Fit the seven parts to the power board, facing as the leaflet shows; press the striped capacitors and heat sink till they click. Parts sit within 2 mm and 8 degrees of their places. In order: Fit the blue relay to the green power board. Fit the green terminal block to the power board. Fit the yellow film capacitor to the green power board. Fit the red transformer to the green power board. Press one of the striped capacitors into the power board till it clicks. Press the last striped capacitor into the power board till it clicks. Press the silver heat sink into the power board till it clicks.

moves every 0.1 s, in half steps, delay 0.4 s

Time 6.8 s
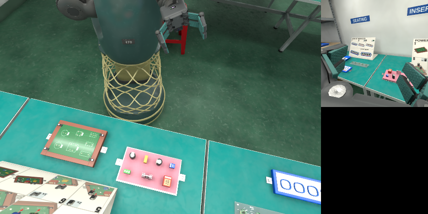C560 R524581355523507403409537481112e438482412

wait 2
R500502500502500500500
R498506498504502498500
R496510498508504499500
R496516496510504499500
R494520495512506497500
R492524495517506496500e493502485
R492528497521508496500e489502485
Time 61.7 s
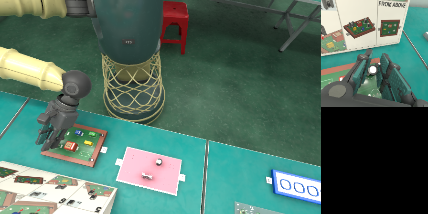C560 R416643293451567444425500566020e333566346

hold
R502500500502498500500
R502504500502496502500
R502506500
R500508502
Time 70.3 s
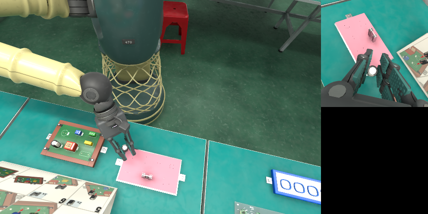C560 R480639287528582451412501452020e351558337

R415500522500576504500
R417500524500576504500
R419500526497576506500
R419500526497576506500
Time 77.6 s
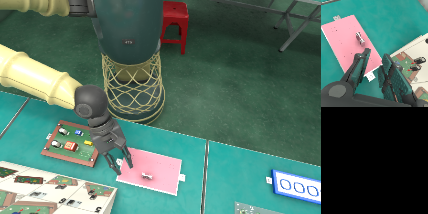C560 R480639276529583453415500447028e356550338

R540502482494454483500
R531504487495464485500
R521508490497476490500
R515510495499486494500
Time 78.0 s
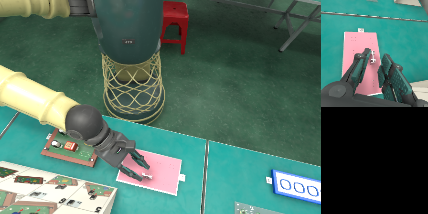C560 R494638271558575468452500413028e355559334

R506510499500494498500
hold
hold
R502516500
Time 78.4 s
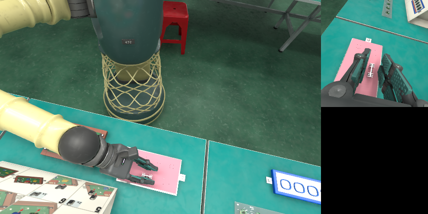C560 R501639268570569482475500403028e353578328

R502532500
R500536500
R500530500
R502518502
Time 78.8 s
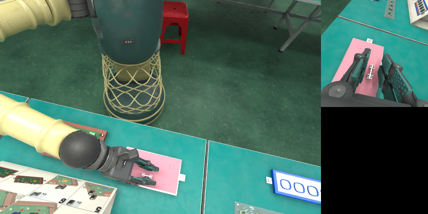C560 R502641268572568485479500402028e354581327

R502510500500500500472
hold
hold
hold
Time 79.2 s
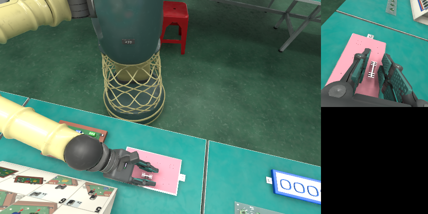C560 R502647268572568485479501402028e354584327

hold
R500494502
R500488502
R500474502
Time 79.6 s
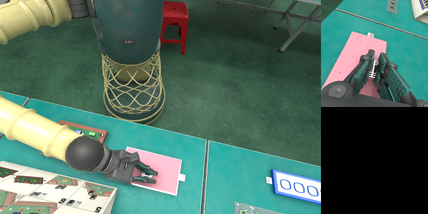C560 R502649268572568485479501402012e354584326

R496464502500502500500
R488466503500506500500
R479474506500508500500
R471486509500514500500
R463494510500520500500
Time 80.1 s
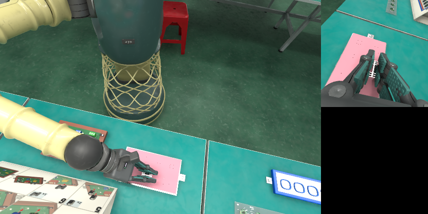C560 R502646268572568485479501402012e354583327

R461498512500526500500
R458498514500530502500
R458500514500532502500e483452528
R461500512500534502500e474488521
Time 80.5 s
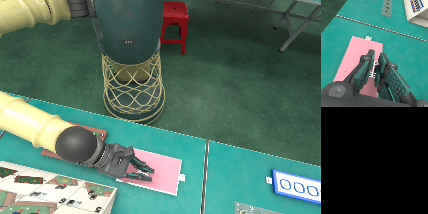C560 R498640269571567481474500403012e350577330

R459502508500540500500e474504516
R461500510500546500500e481502512
R461498512500552500500
R459498512500556500500
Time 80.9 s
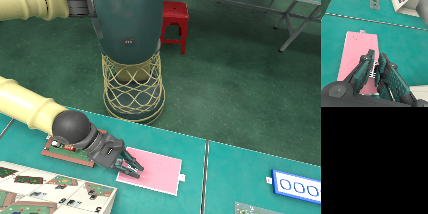C560 R489640272565567465453500412012e346565337

R457498510500562500500
R455498512500566502500
R456500514500570502500
R458502514500574502500
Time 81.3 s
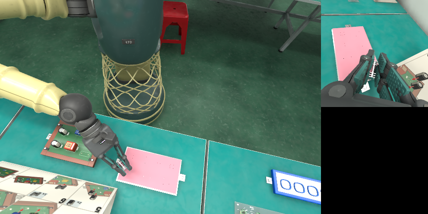C560 R481640274553567449430500428012e341566340

R457502512502580502500
R456502514502584502500
R454500515502588504500
R454502517502592504500
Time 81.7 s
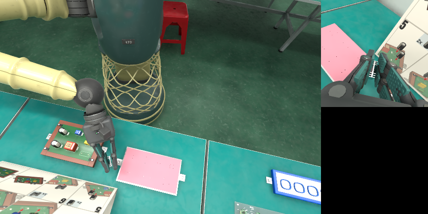C560 R470640277521567429404501473012e344566337

R456502518502598502500e609446479
R458502520502602502500e631394501
R460496522504606502500e637380518
R460496522504608502500e634392528
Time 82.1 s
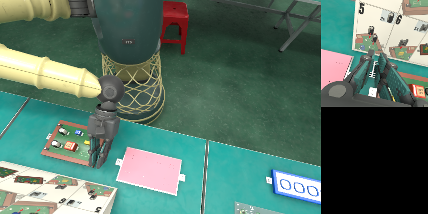C560 R459640279477567430405501532012e360562330

R462500516504600500500e621410532
R470500515502588500500e607430531
R483504512500564498500e586452525
R493512507500538498500e563474516
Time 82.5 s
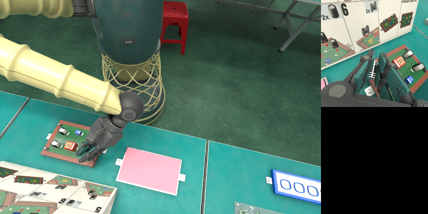C560 R449641283435567464452501588012e384545329

R498514504502518498500e543486508
R500512502e531490507
R502504500500500500500e519492506
hold
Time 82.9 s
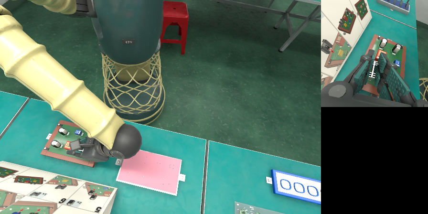C560 R442641286426567507509501600012e406530335

R502500500
hold
hold
hold
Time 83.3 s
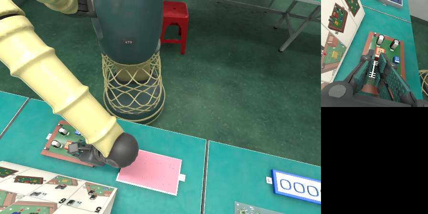C560 R442644287428567516521500598012e414527337

hold
R500504500
R500506500498502500500
R498506502
R498506502
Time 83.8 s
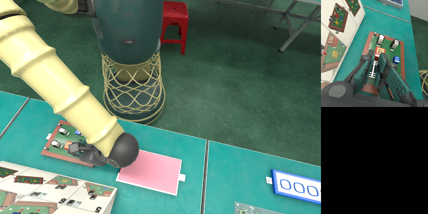C560 R442644287428567516521500598012e414527337

R500504500
R502502498
R502500500
R502502502
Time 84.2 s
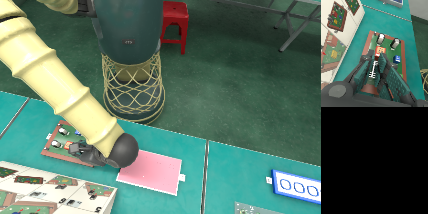C560 R442645287428567516522501598012e414528337

hold
R500504500
R500506500
R500506500
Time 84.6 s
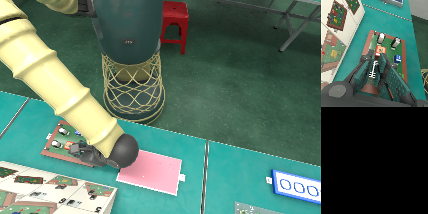C560 R442646287428567516522501598012e414528336

R500506500
hold
R500502500
R500500500
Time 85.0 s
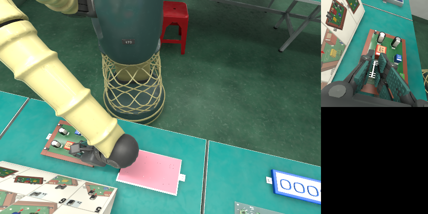C560 R442647287428567516522501598012e414529336

hold
R500500500500500500500
hold
hold
R500500500500500500514
R500500500500500500513
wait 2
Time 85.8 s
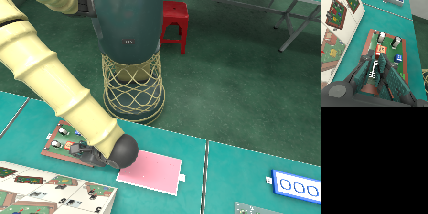C560 R442647287428568516522500598012e414529336

R502498500
R502494500
R500484502
R500464502
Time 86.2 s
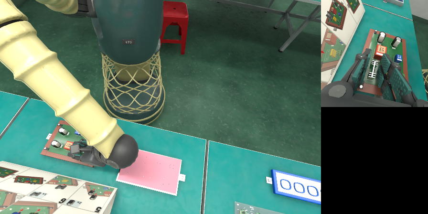C560 R442647287428567516522500598025e414529336

R500444502500496500540
R499428508500488500540
R498424516500478500540
R499432528500462500540e471444551
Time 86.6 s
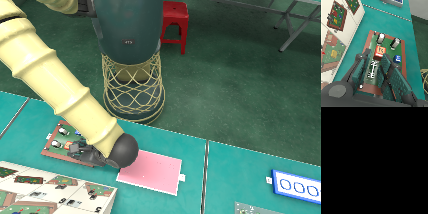C560 R442644287428567516522500598025e414528336

R498450536500448502540e464446555
R498472544500438502533
R497488548500432502500
R497494550500430502500
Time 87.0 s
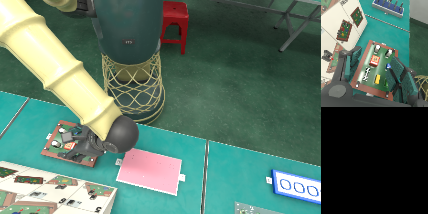C560 R442629289427568506509501600071e411519344

R497498546502432500500
R498500540502442500500
R497502532500456500500
R500508520500472500500e465498513
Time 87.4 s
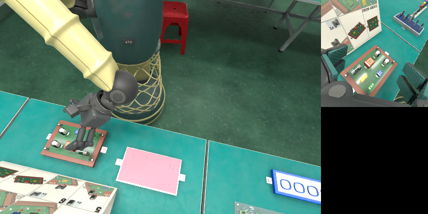C560 R441624299431567471462501592112e403507357

R501510510500486500500
R500510502
R500504500
hold
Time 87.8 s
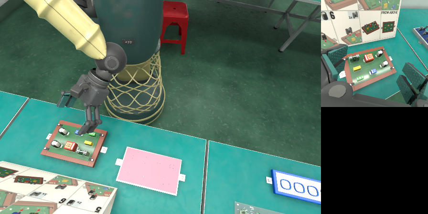C560 R441624307448566447429500570112e392502366

R500500500
hold
hold
hold
